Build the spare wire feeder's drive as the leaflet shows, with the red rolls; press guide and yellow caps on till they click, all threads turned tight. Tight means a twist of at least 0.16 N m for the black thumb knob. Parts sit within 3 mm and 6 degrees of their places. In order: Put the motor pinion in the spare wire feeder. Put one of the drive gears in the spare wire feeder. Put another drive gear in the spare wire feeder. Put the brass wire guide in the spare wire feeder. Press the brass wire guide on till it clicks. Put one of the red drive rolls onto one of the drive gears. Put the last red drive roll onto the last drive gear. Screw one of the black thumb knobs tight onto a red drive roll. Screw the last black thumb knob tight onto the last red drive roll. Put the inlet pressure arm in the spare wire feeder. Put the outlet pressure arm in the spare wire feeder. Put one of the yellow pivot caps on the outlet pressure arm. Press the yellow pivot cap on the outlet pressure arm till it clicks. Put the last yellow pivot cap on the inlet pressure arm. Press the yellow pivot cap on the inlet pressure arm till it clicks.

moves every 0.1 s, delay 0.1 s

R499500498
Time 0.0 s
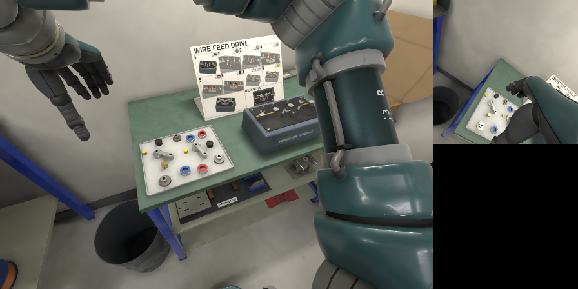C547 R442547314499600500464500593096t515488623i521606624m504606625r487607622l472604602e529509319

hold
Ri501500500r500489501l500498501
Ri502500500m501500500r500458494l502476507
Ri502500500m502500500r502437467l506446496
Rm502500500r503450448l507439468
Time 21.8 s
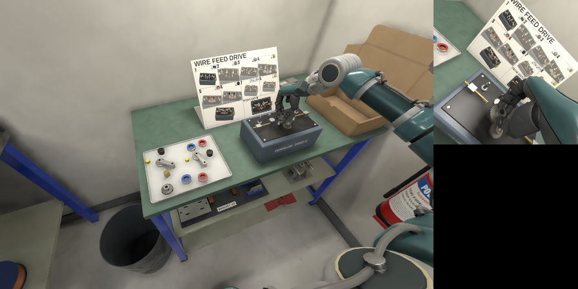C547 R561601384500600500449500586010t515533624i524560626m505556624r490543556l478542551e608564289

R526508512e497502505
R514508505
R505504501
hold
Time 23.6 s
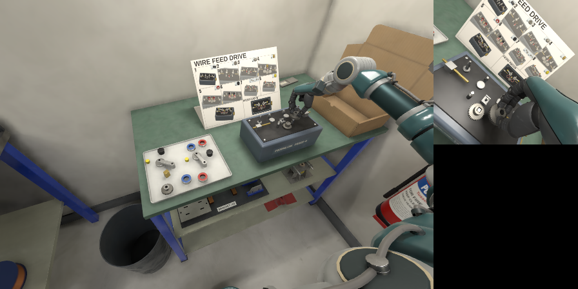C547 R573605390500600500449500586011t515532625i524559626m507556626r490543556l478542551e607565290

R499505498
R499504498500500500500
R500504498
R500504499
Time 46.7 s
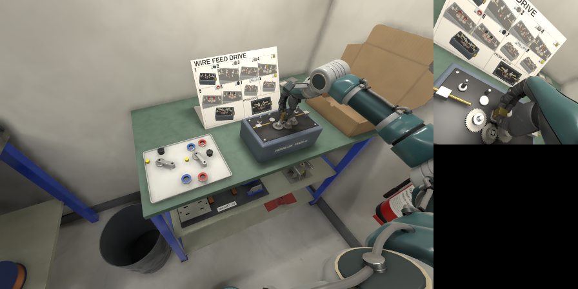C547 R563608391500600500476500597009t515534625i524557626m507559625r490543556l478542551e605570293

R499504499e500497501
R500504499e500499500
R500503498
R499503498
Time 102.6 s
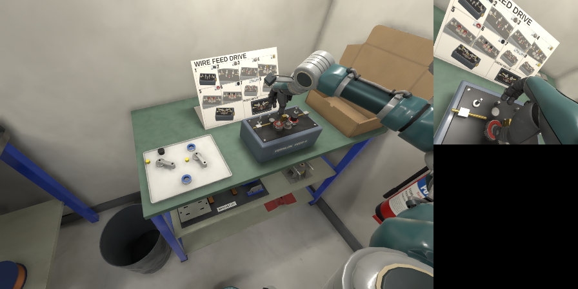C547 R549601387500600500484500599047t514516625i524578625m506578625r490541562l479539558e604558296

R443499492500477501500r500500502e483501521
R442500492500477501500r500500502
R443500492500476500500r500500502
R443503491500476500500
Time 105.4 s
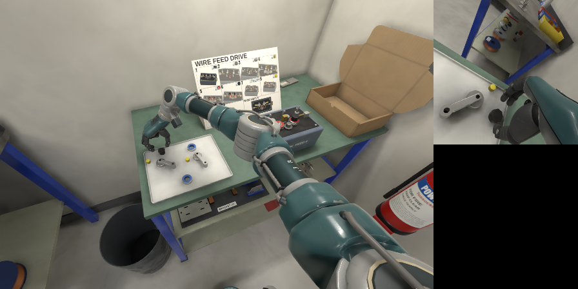C547 R441636373500600500404500472040t515519625i524574625m506574625r490541566l479539560e521579327

R500510498t500505500i500495500m500495500
Rt500505500i500495500m500495500
Rt500505500i500495500m500495500
Rt500505500i500495500m500495500
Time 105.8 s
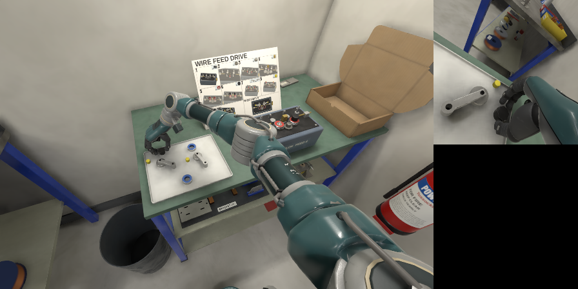C547 R441641373500600500404500472029t515525625i524568625m506568625r490541566l479539560e520581326

Rt500505500i500494500m500495500
Rt500501500i500494500m500495500
Rt500505499i499498499m500498499
Rt501514496i499495498m500495497r500500498l500500498
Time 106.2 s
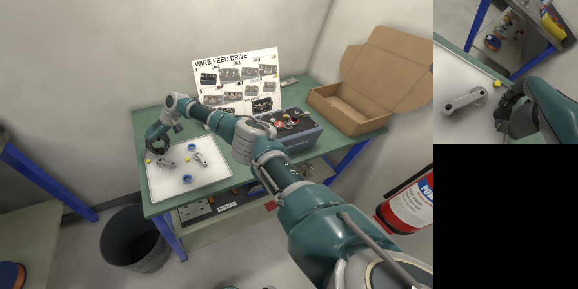C547 R441640373500600500404500472021t515527625i524563626m506563626r490541566l479539560e520581326

Rt502523492i498492497m500492496r500500497l501500497
Rt502524491i498490496m499490495
Rt502523492i498488496m499489495r500500497l501501497
Rm499488495r500500497
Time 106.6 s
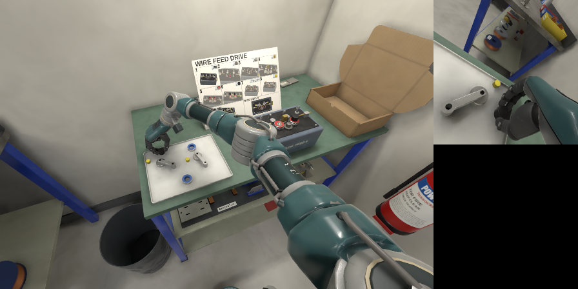C547 R441641373500600500404500472018t515530624i524563625m506564625r490541563l479539557e520581326

Rl500500498
Rt502521493i498489496m500489496r500500497l500500498
R503490498500501500500t501519494i499490497m500491497l500500498
R509478499500502500500t501517495i499491497r500501497l500501498
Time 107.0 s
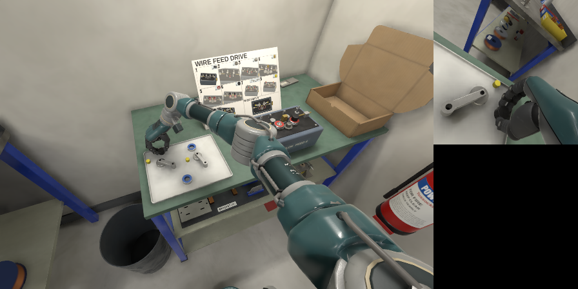C547 R441641373500600500404500472018t515530624i524563625m505563625r490540560l479540555e520581326

R523468500501506500500t501516496m500492497l500501498e538487508
R537466501500510500500t501515496i498492498l500501498e551486508
R548467502500512500500r499501499e559487504
R550469503500513501500t501515496m500493497r499501499l500501499e558488499
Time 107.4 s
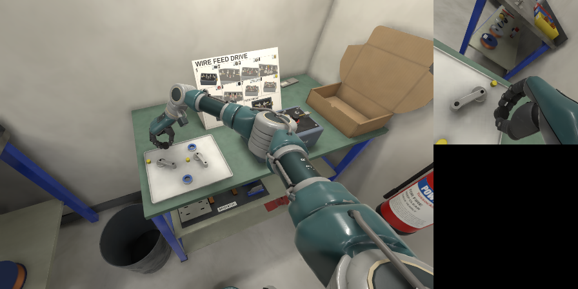C547 R449630374501600501402501479019t515530625i524563625m506563625r490541557l478541552e535577329

R551471503500513500500t501514496i499493498
R551472502499513500500r500501499
R551471502499513500500
R551471503499513500500
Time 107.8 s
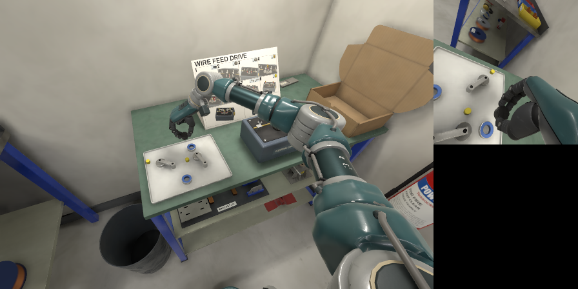C547 R470618375500600501400500497019t515529625i524563626m506563625r490542556l478542551e557572327

R552472503500513499500e542486485
R552475503500513499500e540486483
R554479503500513500500e539486481
R555484503499513500500
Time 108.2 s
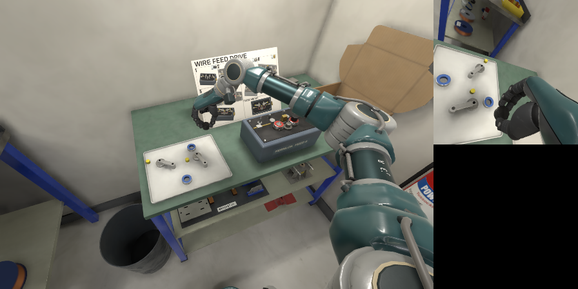C547 R491607377500600501401500516019t515529625i524563626m506563625r490543556l478542551e575566321

R557488504500513500500
R558493503500513500500
R558497503500513499500
R558498503500513499500
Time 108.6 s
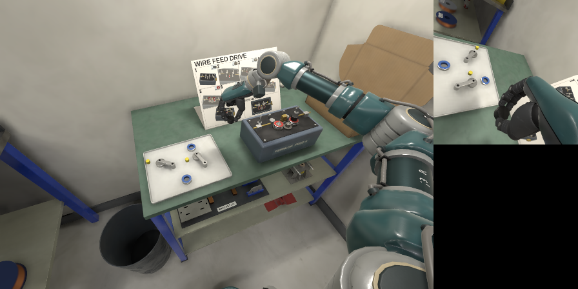C547 R514602379499600501406499534019t515529625i524563626m506563625r490543556l478542551e590563311

R558499504500513500500
R558499504500513500500
R557500504500513500500
R554501503500512499500
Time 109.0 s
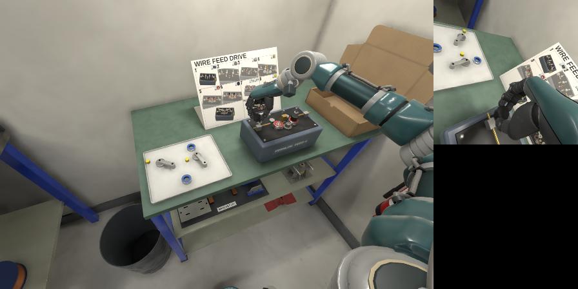C547 R537602381499600500414499550019t515529625i524563626m506563625r490543556l478542551e601561300

R544504502500509499500
R530508501500506499500
R515508500500503500500
hold
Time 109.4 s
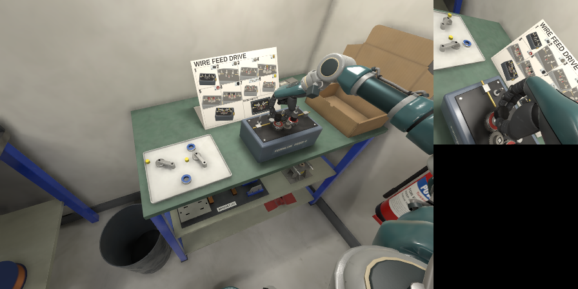C547 R555604383500600500421500562019t515529625i524563626m506563625r490543556l478542551e606559293

hold
hold
hold
hold
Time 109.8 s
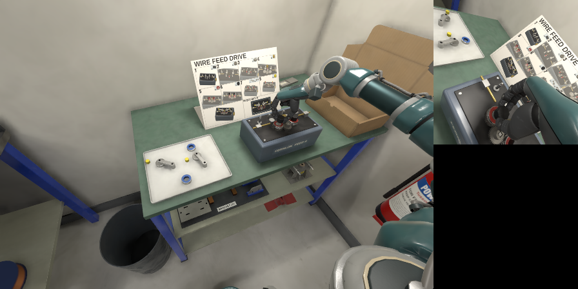C547 R557605383500600500422500562019t515529625i524563626m506563625r490543556l478542551e606559293

hold
R498499499
hold
Rt500513496m501494498
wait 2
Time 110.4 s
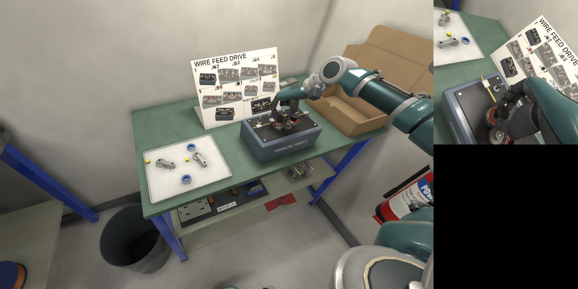C547 R557605383500600500422500562019t515529624i524563626m506563625r490543556l478542551e606559293

hold
R500501499500501500500
R499503500
R499504500
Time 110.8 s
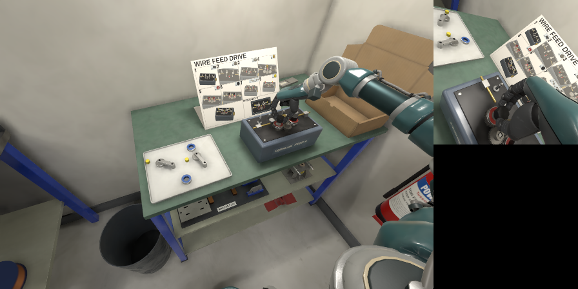C547 R557606383500600500422500563019t514529624i524563625m507564626r490543556l478542551e606559293

R499504499
R500504498
R500504498
R499503498
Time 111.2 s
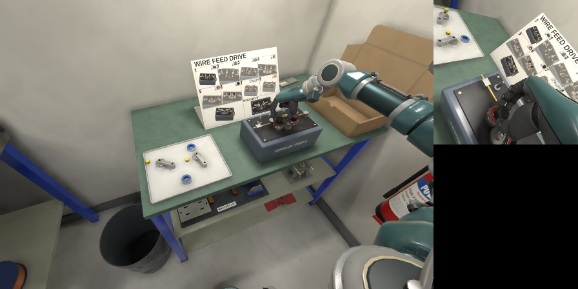C547 R557608383500600500422500563019t514529624i524563625m507564626r490543556l478542551e606560293

R499503499
hold
R499499499t502514497
hold
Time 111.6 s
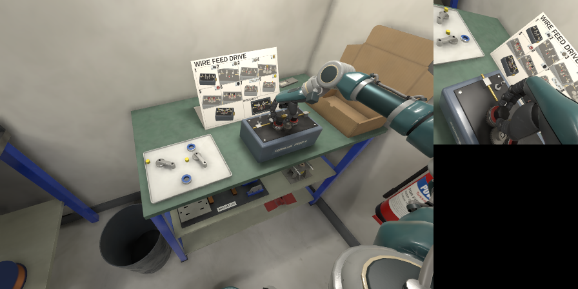C547 R557608383500600500422499563019t514529624i524562625m507563625r490543556l478542551e606560293

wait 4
Rt502511497i499495498m499495498
Rt501504499i500498499m500498499
Rt500499500i500501500m500501500
R499499500t500499500i500501500
R496500510t500499500i500502500m500502500
R494501518t500498500i500503500m500503500
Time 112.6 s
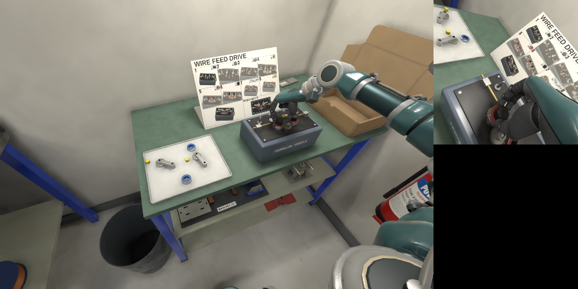C547 R557608383500600500422500563022t515527625i524563625m507564625r490543556l478542551e606560293

R493501512t499499499i500504500m500504500
R494500499t498504499
R493498489t499507499
R491498487t501509499
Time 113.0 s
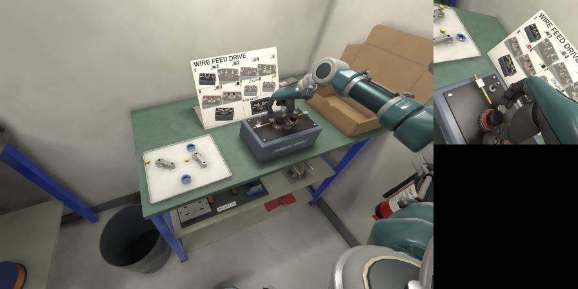C547 R555609387500600500422500563036t513517625i524567625m507568625r490543556l478542551e603561297

R487499489t504509499
R487499490t507510499
R499499485t508512499
R513499480t508514498
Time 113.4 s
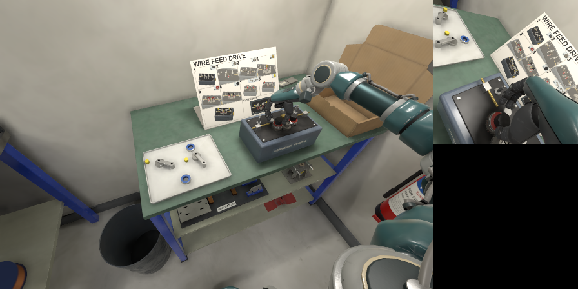C547 R552609384500600500422500563037t510517625i524568625m507569625r490543556l478542551e604561295

R517499487t504510498
R512499499t500499500r500498503l500500502
R508500508t497496501m500496499l500500503
R509500510t497495501m499494498
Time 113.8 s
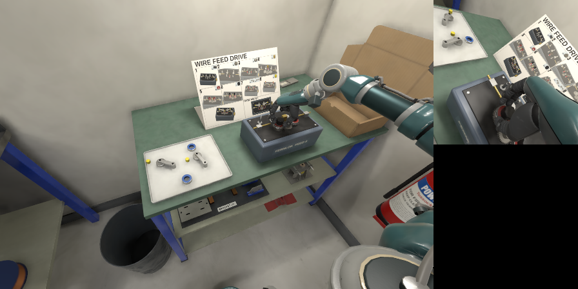C547 R557608380500600500422499563026t518530623i524568625m507573626r490542557l478542551e608559291

R510500508m499493498r500500502
R509499508m499493498l500499501
R497500514m499494499
R483500518i498493499m500498500
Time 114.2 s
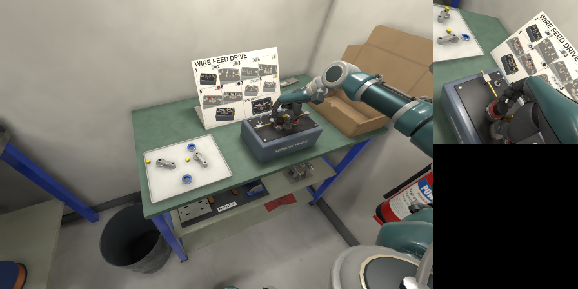C547 R560608383499600500422499563030t515525624i525573626m506567625r490541560l478542554e607560292

R481500510m500502501l501499500
R488499496i499499500r500500502l501499503
R492498487t502504500i500501500
R490499486t504505500m500501500r500500502l500500501
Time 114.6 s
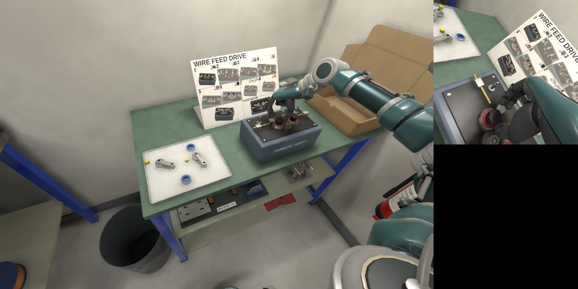C547 R555609387500600500422500563031t511521624i524567625m506567625r490541561l478540555e603562296

R487499489t507506500l500499500
R487499490t509509499
R499500485t510512499
R513500480t507514498
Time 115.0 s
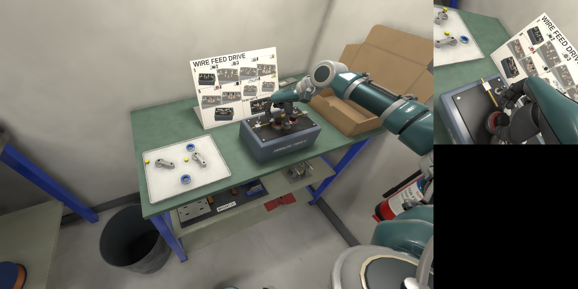C547 R552608384500600500422500563036t512517625i524568625m506568625r490541562l478539557e604561295

R518500487t502508499
R513499498t498499500r500500502l501500501
R508500507t496496501l501500502
R509500510m499494499
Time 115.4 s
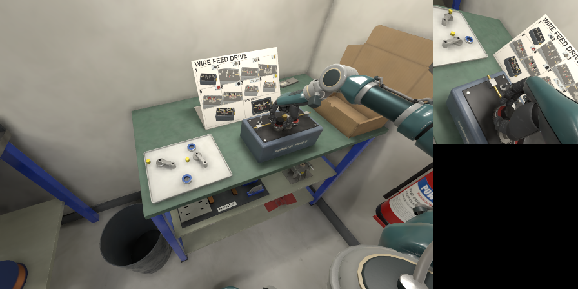C547 R557608380499600501422499563026t518530624i524568625m507573626r490541563l478539557e608559290

R510500509m499493498
R509500508m500493498
R497500513i499496500
R483500518i499493499m501500500
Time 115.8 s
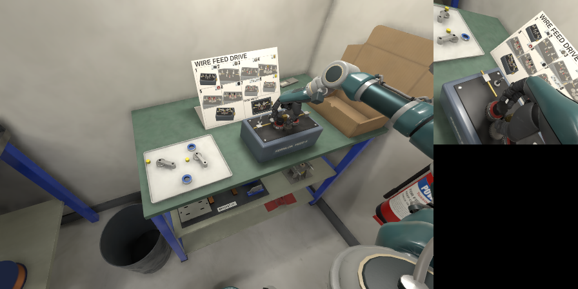C547 R560608383499600500422499563029t515526625i525573626m506567625r490541564l479539559e607560292

R481500510m500502501
R488499496i500499500r500499501
R492499487i500501500
R490499486t505505499m500501500
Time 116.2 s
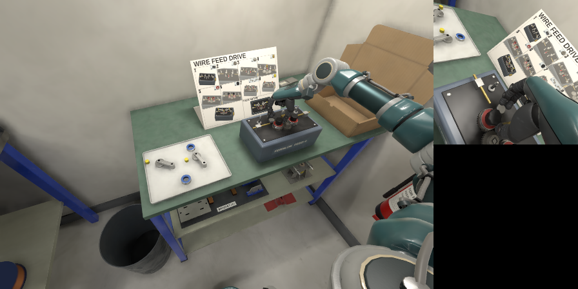C547 R555609387500600500422500563030t511522625i524566625m507567625r490541565l479539559e603562296

R487499489t508505499i500501500
R485499491t510508499
Rt510512499
R492499498t508516498
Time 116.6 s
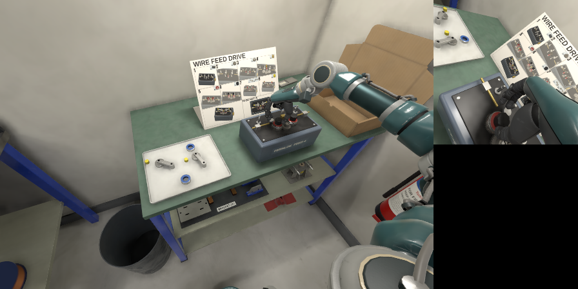C547 R552609384500600500422500563037t513516625i524568625m507568625r490540565l479539559e604562295

Rt503514498
Rt500510498
R501499498t497501500
Rt495497501
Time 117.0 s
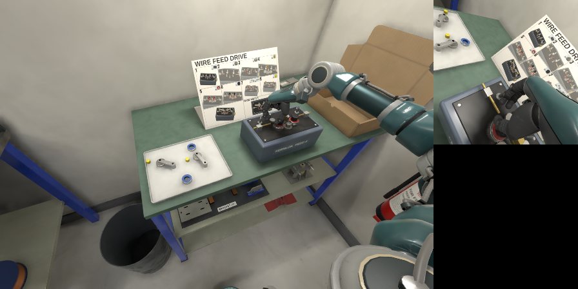C547 R551609384500600500422500563021t521532623i524568625m507568625r490540565l479539559e604562295

Rt494495501
R502499498t494493501
R504500498t494493501
Rt494492501
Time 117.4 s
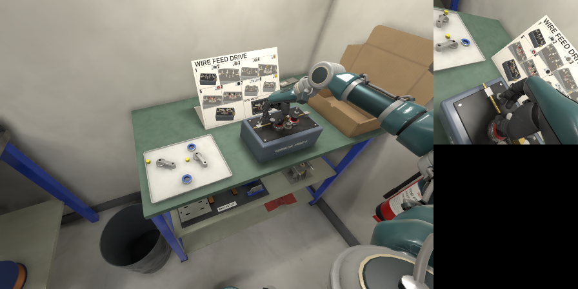C547 R551609383500600500422500563021t518532623i524568625m507568625r490540565l479539559e605562295

Rt493492501
Rt493492501
R501500500t492494501
Rt492496500
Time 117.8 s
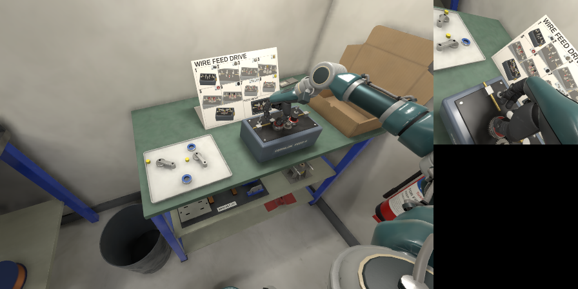C547 R552609383500600500422500563028t518525624i524568625m507568625r490540565l479539559e605561295

Rt491497500
R504500498
R514500489t491499499
R522500482t491501499
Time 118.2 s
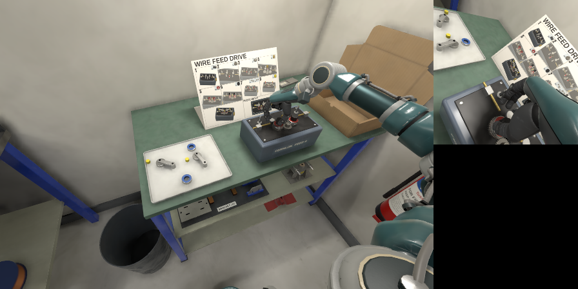C547 R552609383500600500422500563031t516522625i524568625m507568625r490540565l479539559e605561295

R518500488t497502499
R510499498t504503500
R507501506t506503500m499490498
R510500508t505502500m499489497
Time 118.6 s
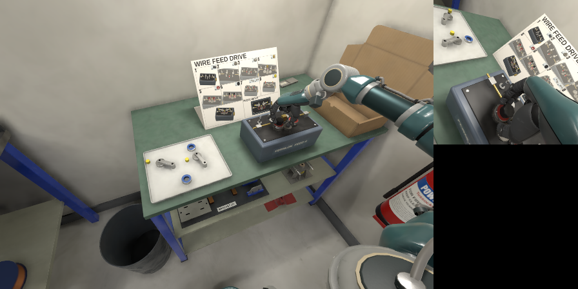C547 R558608380499600501422499563034t510524624i524568625m507576627r490540565l479539559e608559290

R511501508m499488497
R509501509m499489497e495501509
R496501514i498493499e489503517
R483500517i498490499m500499500
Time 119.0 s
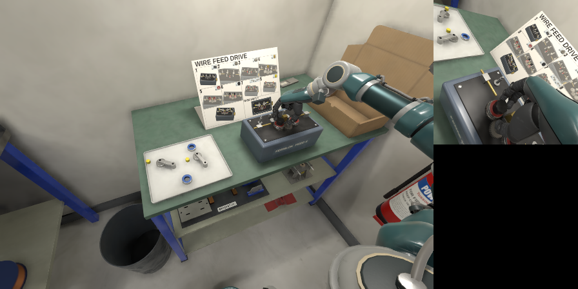C547 R561609383499600500422499563030t515525624i525575626m506565624r490540565l479539559e607560292

R481500507i498492499m500504501
R488499495i500499500m500505501l500500501
R493499487i501502500
R491499486t504503500
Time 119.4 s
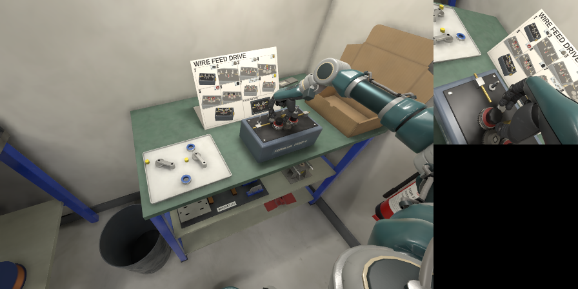C547 R556609387500600500422500563028t511523624i523565625m506566625r490540565l479539559e603561296

R487499489t507504500
R488499490t508506500i500501500
R501500484t508509499
R514500480t506511499
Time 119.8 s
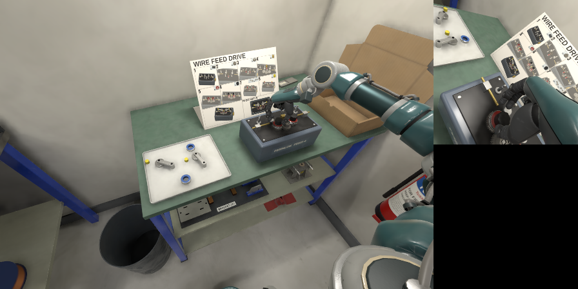C547 R553609383500600500422500563034t513519625i524567625m506568625r490540566l479539560e604561295

R518499488t501505499
R512499500t498499500
R509501507t497497500m500493499
R510501509m500491498
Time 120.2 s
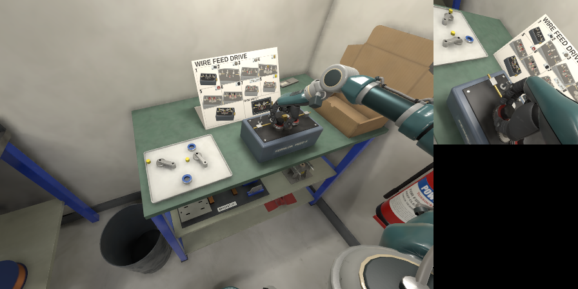C547 R558609380500600501422499562028t518529624i524568625m507575626r490540566l479539560e608559290

R511500508m500490498
R509500509i499497500m499490498
R496500514i498494499m499492498
R483501517i498491499m500498500
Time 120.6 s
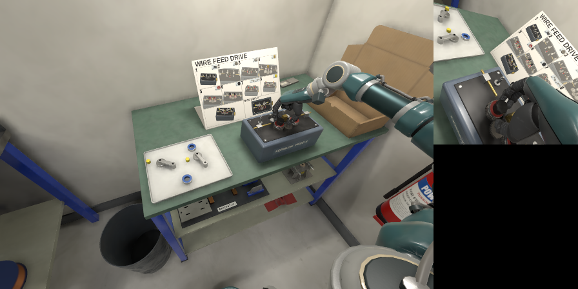C547 R561609383499600500422499563030t516526624i525575626m507566625r490540566l479539560e607560292

R482500508i499492499m500503501
R489499495i500499500m500504501
R493498487t501503500i500502500
R490499487m500502500
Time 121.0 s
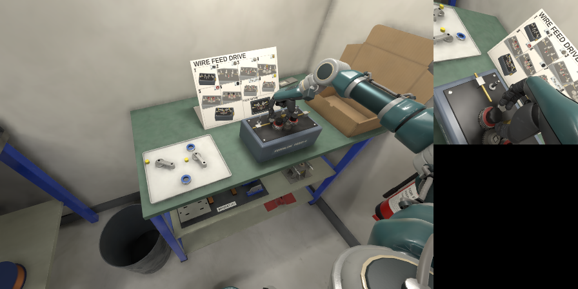C547 R556609387500600500422500563028t512523624i523565625m506566625r490540566l479539560e603561296

R487499489t505504500
R488499490t507506500
R501500484t507509499
R514500480t506511499
